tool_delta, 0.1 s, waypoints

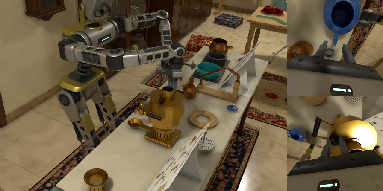R 189 787 1360, 0 100 0, 15 0 -99, 25. L 180 962 1715, 0 100 1, -88 -1 47, 48. Base. Camera 1056, 3 52 85, 100 -5 0

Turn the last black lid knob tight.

R500500500500500532475 L500500500 B500500500
